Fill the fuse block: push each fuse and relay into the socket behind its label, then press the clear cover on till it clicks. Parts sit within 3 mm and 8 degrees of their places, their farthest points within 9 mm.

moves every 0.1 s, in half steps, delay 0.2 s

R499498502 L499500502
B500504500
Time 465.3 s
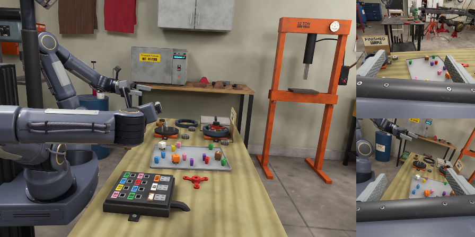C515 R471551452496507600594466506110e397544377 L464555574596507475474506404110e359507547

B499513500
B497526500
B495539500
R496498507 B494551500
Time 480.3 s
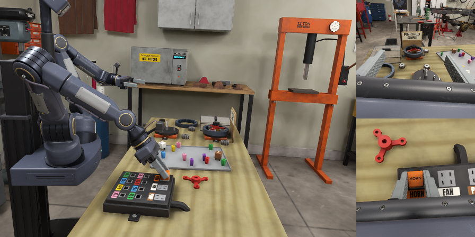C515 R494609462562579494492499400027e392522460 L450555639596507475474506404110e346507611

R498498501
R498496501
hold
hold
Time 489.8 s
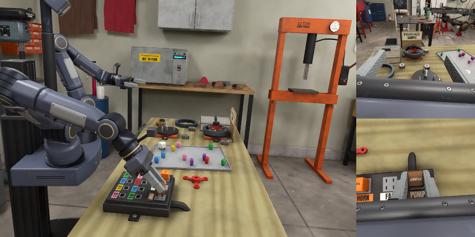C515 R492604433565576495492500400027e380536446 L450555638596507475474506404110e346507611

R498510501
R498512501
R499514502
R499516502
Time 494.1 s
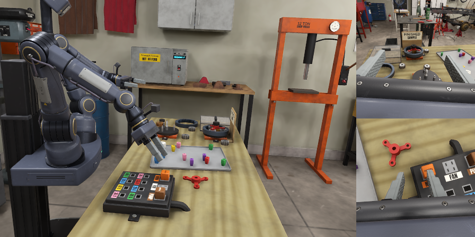C515 R491596473560578481471500404041e388510478 L450555638596507475474506404110e346507611

R497506610502516501500
R497506610502516501500e590544458
R496508611502516501500
R497508610501516502500
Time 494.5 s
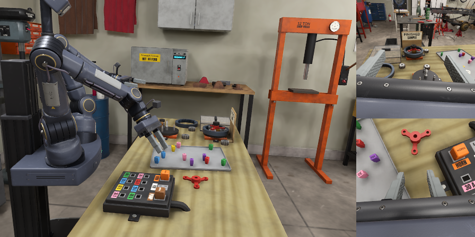C515 R490598495557578475460500408041e397514473 L450555638596507475474506404110e346507611

R495508613501518502500
R495506613501518502500
R494506611502516501500e606536563
R492508610502514501500e600538578
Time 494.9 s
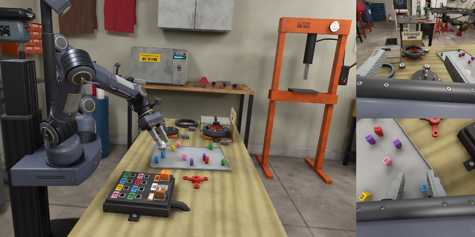C515 R489600518553579469449500414041e420522472 L451555638596507475474506404110e346507611

R493512608500514500500e591536588
R494514603499514502500e576532594
R495520594502514501500e561532589
R496526570502510501500
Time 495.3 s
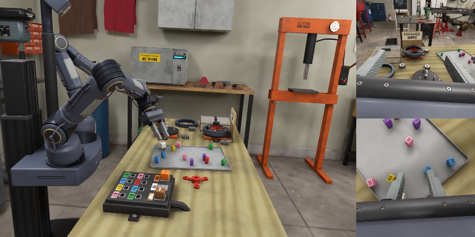C515 R488602540549579464440500420041e440530487 L451555638596507475474506404110e346507611

R496526541502506501500
R497516518
hold
hold
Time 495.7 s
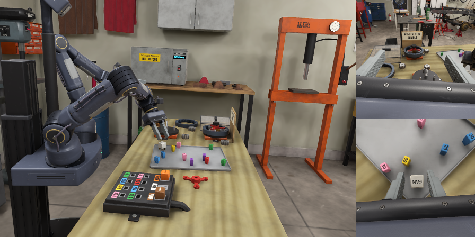C515 R488607553545580461435500424041e450535502 L451555639596507475474506404110e346507611

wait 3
R499500498
hold
R497498497
hold
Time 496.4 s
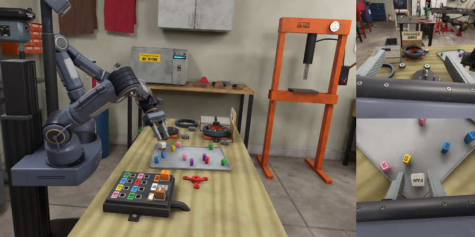C515 R488607553545580461435500424041e451536502 L451555639596507475474506404110e346507611

hold
R497512497
R497524497500502500500
R497532497
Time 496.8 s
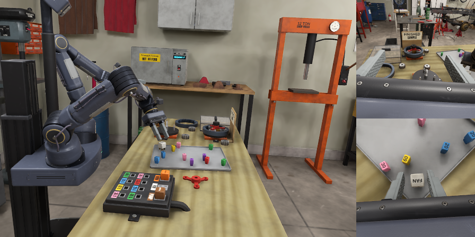C515 R487607553545580461435500424041e450536502 L451555639596507475474506404110e346507611

R498530499
R498524499
R498514499
hold
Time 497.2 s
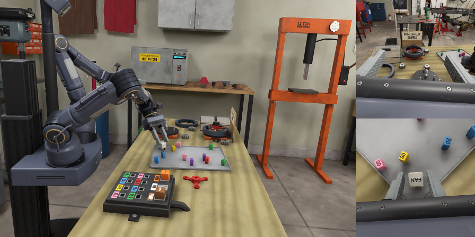C515 R487612553545580461434500425041e452538503 L451556639596507475474506404110e346507611

hold
hold
R498500499500500500460
hold
hold
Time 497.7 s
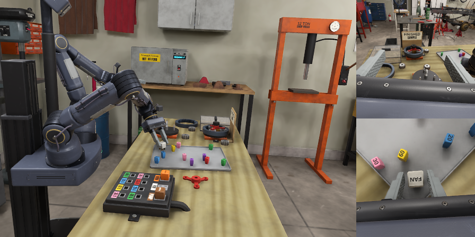C515 R487615553545580461434500425041e453539503 L451555639596507475474506404110e346507611

hold
hold
hold
R498488499
R498468499
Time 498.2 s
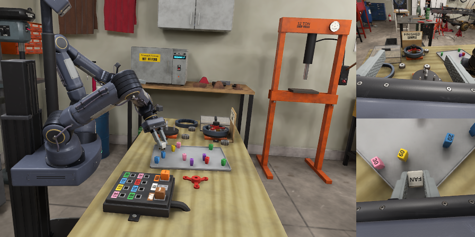C515 R487615553545580461434500425027e453539503 L451556639596507475474506404110e346507611

R499450483500498500500e480478475
R502442452500494500500e464468445
R504450422500490500500e447464419
R504462403499484498500e432462407
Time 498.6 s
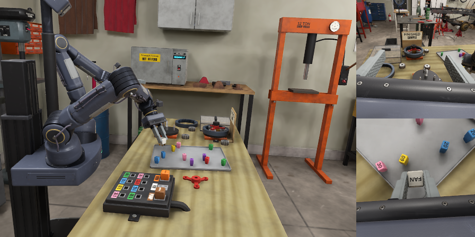C515 R487608551545580461435500424027e451536502 L450555639596507475474506404110e346507611

R504474395498482499500
R505480393500482500500
R505482391500482500500
R503484390500482500500e388468433
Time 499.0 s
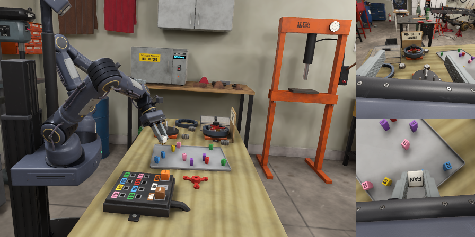C515 R489601531550580466444500417027e438529484 L451555638596507475474506404110e346507611

R505484391500482500500
R505486391500482500500
R505484393498482499500
R504486395498482499500
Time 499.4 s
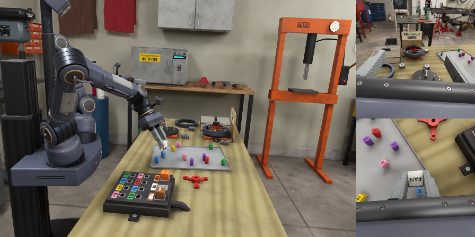C515 R490598509553580474455500411027e415522470 L451555638596507475474506404110e346507611

R505486391500482500500e416470523
R506486389500482500500e435478522
R506486389500482500500e453488511
R503486390498482499500e465506485
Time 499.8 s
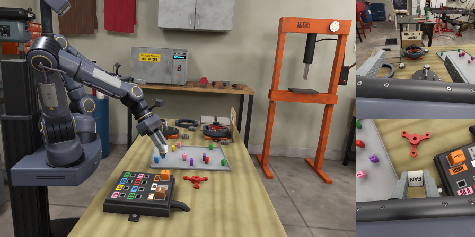C515 R491596487556580481467500406027e395514472 L450555638596507475474506404110e346507611

R504490389498482499500e469530449
R504498389498482499500e472554419
R503516399500482500500e481566411
R502536409500482500500
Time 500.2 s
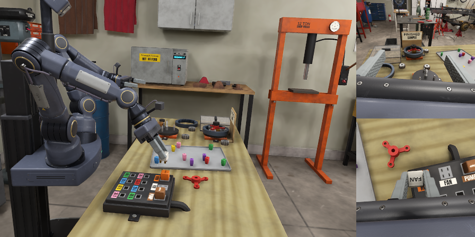C515 R493593465559580488479500402027e387516469 L450555638596507475474506404110e346507611

R502550436498486499500
R501548467498492499500
R499534489
R498516499500498500500
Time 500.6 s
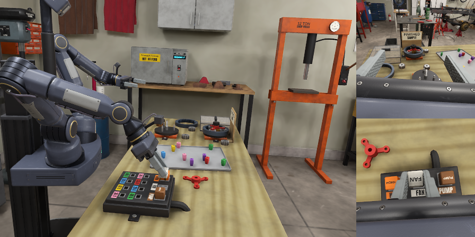C515 R493601448560580494490500400027e384529452 L450555638596507475474506404110e346507611

hold
hold
hold
hold
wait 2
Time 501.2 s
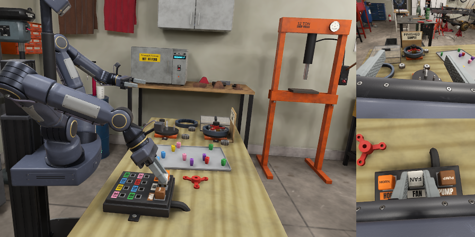C515 R493604447560580495492500400027e384532449 L450555638596507475474506404110e346507611

R499498504
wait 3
R498500499
R498504499
R498508499
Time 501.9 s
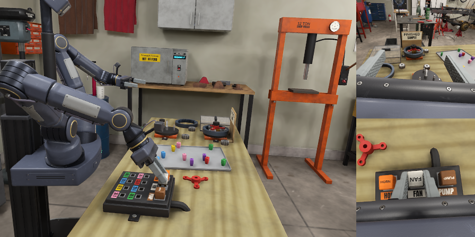C515 R493604448560580495492500400027e384532449 L450555638596507475474506404110e346507611

R500512500
R500514500
R499514502
R498514501
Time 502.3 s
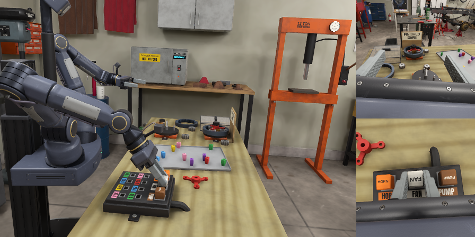C515 R493606447560580495492500400027e385533449 L450555638596507475474506404110e346507611

hold
hold
R498520499
R500526500
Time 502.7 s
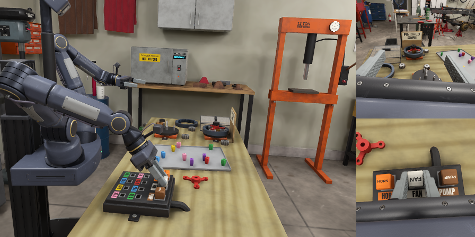C515 R493607447561579495492500400027e385533449 L450555638596507475474506404110e346507611

R500534500
R500536500
R500536500
R500536500
